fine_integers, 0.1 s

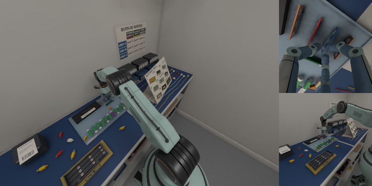R 642 -103 31, 0 -1 -100, 3 -100 1, 21, tips 0 -19 147, 16 9 146, -16 9 146. Base. Camera 26 149 680, 47 -53 -70, -75 -66 0
64206,-10276,3073,31360,447,24,2089,0,-1864,14677,1578,896,14625,-1621,900,14632,0,0,0

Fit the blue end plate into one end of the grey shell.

64207,-10276,2979,31360,447,32,1158,0,-1382,14677,1187,700,14624,-1230,704,14632,3,13,0
